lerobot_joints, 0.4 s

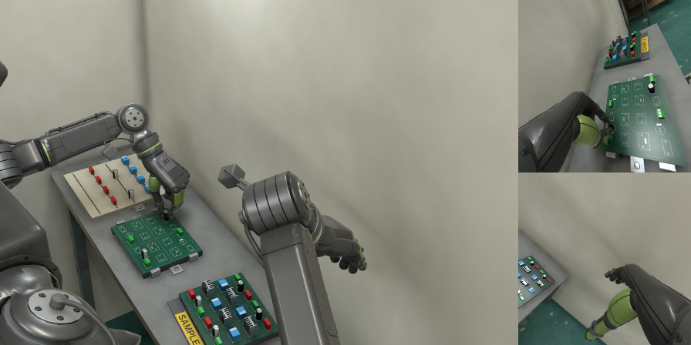R joints 65 67 -38 131 -111 98 -127, 411 -269 309, 0 0 -100, 100 0 0, 96, tips 15 -12 123, 21 106 124, 4 106 125, -13 107 122, -28 104 102. L joints 37 35 -26 75 76 -82 -56, 512 237 44, -7 -2 -100, -34 94 1, 1, tips 15 -36 124, 16 -58 126, 7 -45 63, -10 -42 56, -22 -41 51. Torso joints 451. Base. Camera -88 -646 940, 57 57 -59, 73 -68 6
{"right_j1.pos": 65.0, "right_j2.pos": 66.6, "right_j3.pos": -38.3, "right_j4.pos": 131.4, "right_j5.pos": -110.8, "right_j6.pos": 97.6, "right_j7.pos": -127.0, "right_grip.pos": 100, "right_thumb_x.pos": 15.0, "right_thumb_y.pos": -12.0, "right_thumb_z.pos": 123.1, "right_index_x.pos": 21.1, "right_index_y.pos": 105.6, "right_index_z.pos": 124.2, "right_middle_x.pos": 4.0, "right_middle_y.pos": 106.3, "right_middle_z.pos": 125.3, "right_ring_x.pos": -12.5, "right_ring_y.pos": 106.7, "right_ring_z.pos": 121.6, "right_little_x.pos": -28.1, "right_little_y.pos": 104.4, "right_little_z.pos": 102.2, "left_j1.pos": 37.0, "left_j2.pos": 34.7, "left_j3.pos": -26.4, "left_j4.pos": 75.2, "left_j5.pos": 75.9, "left_j6.pos": -82.1, "left_j7.pos": -56.1, "left_grip.pos": 1, "left_thumb_x.pos": 15.4, "left_thumb_y.pos": -35.6, "left_thumb_z.pos": 124.3, "left_index_x.pos": 16.3, "left_index_y.pos": -57.7, "left_index_z.pos": 125.8, "left_middle_x.pos": 6.7, "left_middle_y.pos": -44.8, "left_middle_z.pos": 63.4, "left_ring_x.pos": -9.8, "left_ring_y.pos": -42.0, "left_ring_z.pos": 56.0, "left_little_x.pos": -21.6, "left_little_y.pos": -41.5, "left_little_z.pos": 50.9, "t1.pos": 450.7, "forward.pos": 0.0, "left.pos": 0.0, "turn_left.pos": 0.0}

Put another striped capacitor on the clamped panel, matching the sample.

{"right_j1.pos": 65.0, "right_j2.pos": 66.5, "right_j3.pos": -38.3, "right_j4.pos": 131.4, "right_j5.pos": -110.8, "right_j6.pos": 97.6, "right_j7.pos": -127.0, "right_grip.pos": 100, "right_thumb_x.pos": 14.9, "right_thumb_y.pos": -12.0, "right_thumb_z.pos": 123.1, "right_index_x.pos": 21.1, "right_index_y.pos": 105.6, "right_index_z.pos": 124.3, "right_middle_x.pos": 3.9, "right_middle_y.pos": 106.3, "right_middle_z.pos": 125.3, "right_ring_x.pos": -12.6, "right_ring_y.pos": 106.7, "right_ring_z.pos": 121.6, "right_little_x.pos": -28.2, "right_little_y.pos": 104.3, "right_little_z.pos": 102.2, "left_j1.pos": 37.2, "left_j2.pos": 34.4, "left_j3.pos": -26.7, "left_j4.pos": 74.4, "left_j5.pos": 76.1, "left_j6.pos": -82.1, "left_j7.pos": -57.5, "left_grip.pos": 0, "left_thumb_x.pos": 17.1, "left_thumb_y.pos": -52.6, "left_thumb_z.pos": 118.1, "left_index_x.pos": 18.9, "left_index_y.pos": -40.4, "left_index_z.pos": 119.2, "left_middle_x.pos": 6.7, "left_middle_y.pos": -44.8, "left_middle_z.pos": 63.2, "left_ring_x.pos": -10.0, "left_ring_y.pos": -42.1, "left_ring_z.pos": 55.9, "left_little_x.pos": -21.3, "left_little_y.pos": -41.5, "left_little_z.pos": 50.7, "t1.pos": 450.7, "forward.pos": 0.0, "left.pos": 0.0, "turn_left.pos": 0.0}
